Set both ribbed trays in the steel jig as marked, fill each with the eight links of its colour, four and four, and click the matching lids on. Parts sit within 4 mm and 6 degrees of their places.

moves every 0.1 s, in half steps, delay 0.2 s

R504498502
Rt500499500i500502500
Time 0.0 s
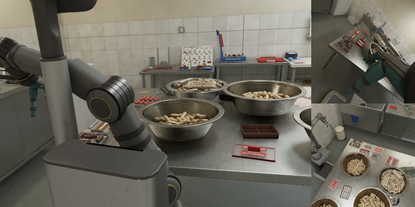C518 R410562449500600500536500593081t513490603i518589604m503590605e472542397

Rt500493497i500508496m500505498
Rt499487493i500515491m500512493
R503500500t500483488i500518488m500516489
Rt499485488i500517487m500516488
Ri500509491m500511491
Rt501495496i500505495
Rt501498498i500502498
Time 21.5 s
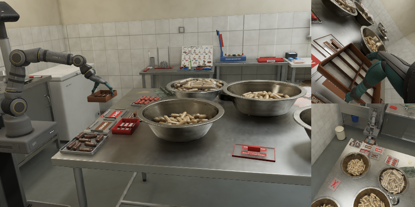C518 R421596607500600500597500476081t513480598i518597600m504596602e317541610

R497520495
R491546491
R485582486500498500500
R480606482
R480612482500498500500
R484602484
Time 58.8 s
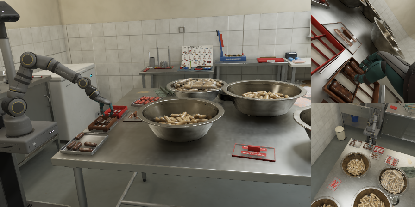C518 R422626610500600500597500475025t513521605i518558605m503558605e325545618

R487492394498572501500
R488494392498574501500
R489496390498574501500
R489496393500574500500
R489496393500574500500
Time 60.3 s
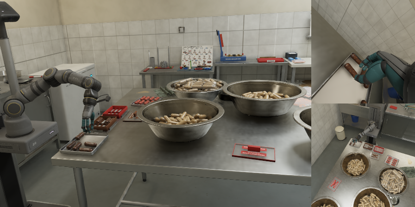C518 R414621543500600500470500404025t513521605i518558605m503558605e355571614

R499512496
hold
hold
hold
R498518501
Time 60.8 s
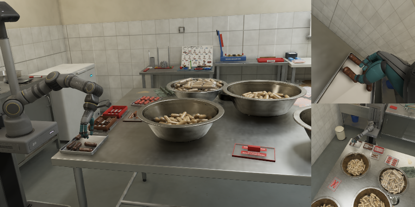C518 R414625539499600500462500407025t513521605i518558605m503558605e358574611

R498538501499500498500
R498550501
R500546500
R499538498
R499530498
R499518498
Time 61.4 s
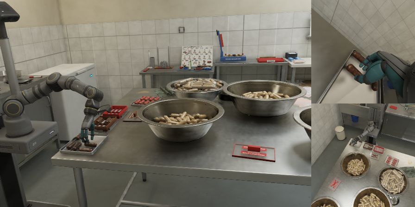C518 R414633540500600500462500407025t513521605i518558605m503558605e359576612

hold
hold
Rt500504500i500497500m500497500
Rt500506500i500495500m500495500
Ri500495500m500495500
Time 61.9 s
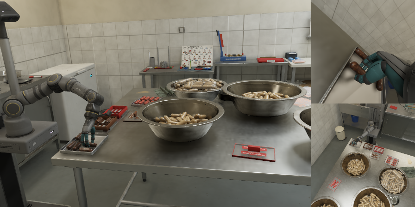C518 R414637540500600500462500407025t513521605i518558605m503558605e359578612

Rt500501500i500499500m500494500
Rt500504499i500497499m500499499
Rt501508498i499496499m500499499
hold
Rt501509498i499495499m500497499
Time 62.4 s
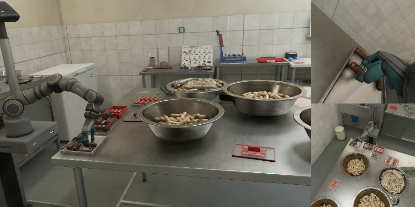C518 R414637540500600500462500407019t513523605i518555606m503554606e359578612

Rt500508498
hold
hold
R499476498
R500452503500498500500
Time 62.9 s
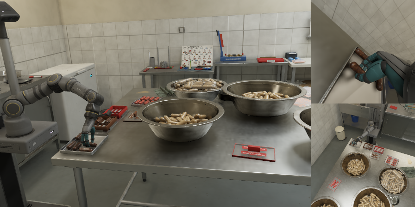C518 R414637540500600500462500407017t513525605i517554606m503555605e359578612

R501432526500482500500e477464526
R502432555500464500500e459450550
R502450584500444500500e439440570
R501472599500432500500e427438570
R501488607501426502500
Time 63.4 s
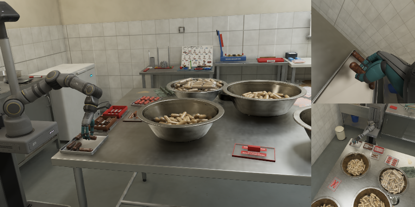C518 R414627544500600500471500404017t513525605i517554606m503555605e356572616

R502492608501426502500
R502494608501426502500
R502494608500426500500
R502494608500426500500
R502492608500426500500
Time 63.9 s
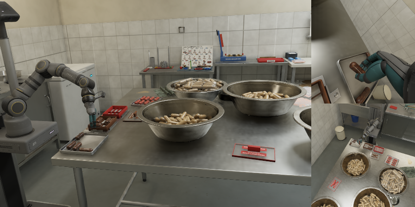C518 R415623567500600500525500403017t513525605i517554606m503555605e338559629

R502492608501426502500
R502492608501426502500
R504494607501426502500
R504494604502428499500
R503500595502434499500
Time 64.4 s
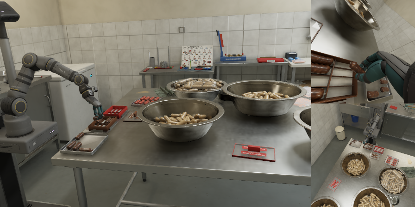C518 R415622592499600500574500433017t513525605i517554606m503555605e323548626

R500508580502444499500
R501520553501462502500
R502528530501478502500
R501524512
hold
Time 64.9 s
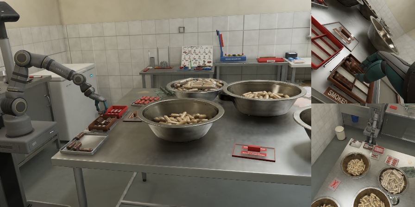C518 R416623612500600500597500475017t513525605i517554606m503555605e318543618

R499502498502500499500
R500500497
hold
R500502497
R500512497
